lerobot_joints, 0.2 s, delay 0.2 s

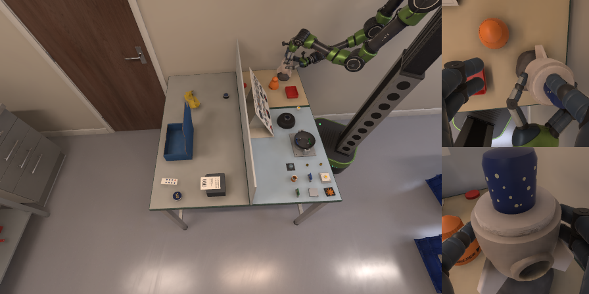R joints -17 6 51 113 -41 -28, 603 -4 933, 94 23 -26, 23 -97 0, 79, tips 0 -47 145, 12 49 146, -12 50 146. L joints -10 12 88 32 -68 114, 610 77 1028, 23 2 -97, 37 -93 7, 67, tips 0 43 146, 12 -41 147, -12 -42 146. Torso joints 836. Base. Camera 351 1461 2003, 29 -44 -85, -88 -47 -5
{"right_j1.pos": -16.6, "right_j2.pos": 5.8, "right_j3.pos": 51.2, "right_j4.pos": 113.1, "right_j5.pos": -40.9, "right_j6.pos": -28.3, "right_grip.pos": 63, "right_thumb_x.pos": 0.0, "right_thumb_y.pos": -46.8, "right_thumb_z.pos": 145.0, "right_index_x.pos": 11.5, "right_index_y.pos": 48.7, "right_index_z.pos": 146.3, "right_middle_x.pos": -11.5, "right_middle_y.pos": 49.9, "right_middle_z.pos": 146.3, "left_j1.pos": -10.4, "left_j2.pos": 11.8, "left_j3.pos": 88.3, "left_j4.pos": 32.5, "left_j5.pos": -67.7, "left_j6.pos": 114.0, "left_grip.pos": 53, "left_thumb_x.pos": 0.0, "left_thumb_y.pos": 42.8, "left_thumb_z.pos": 145.5, "left_index_x.pos": 11.5, "left_index_y.pos": -41.4, "left_index_z.pos": 146.5, "left_middle_x.pos": -11.5, "left_middle_y.pos": -41.8, "left_middle_z.pos": 146.2, "t1.pos": 836.1, "forward.pos": 0.0, "left.pos": 0.0, "turn_left.pos": 0.0}

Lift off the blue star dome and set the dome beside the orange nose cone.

{"right_j1.pos": -16.6, "right_j2.pos": 5.9, "right_j3.pos": 51.2, "right_j4.pos": 112.9, "right_j5.pos": -40.7, "right_j6.pos": -28.3, "right_grip.pos": 51, "right_thumb_x.pos": 0.0, "right_thumb_y.pos": -18.9, "right_thumb_z.pos": 141.1, "right_index_x.pos": 11.5, "right_index_y.pos": 24.5, "right_index_z.pos": 144.2, "right_middle_x.pos": -11.5, "right_middle_y.pos": 27.2, "right_middle_z.pos": 145.2, "left_j1.pos": -17.1, "left_j2.pos": 10.4, "left_j3.pos": 94.9, "left_j4.pos": 33.8, "left_j5.pos": -74.6, "left_j6.pos": 103.7, "left_grip.pos": 54, "left_thumb_x.pos": 0.0, "left_thumb_y.pos": 43.0, "left_thumb_z.pos": 145.6, "left_index_x.pos": 11.5, "left_index_y.pos": -42.4, "left_index_z.pos": 146.5, "left_middle_x.pos": -11.5, "left_middle_y.pos": -42.2, "left_middle_z.pos": 146.2, "t1.pos": 836.0, "forward.pos": 0.0, "left.pos": 0.0, "turn_left.pos": 0.0}
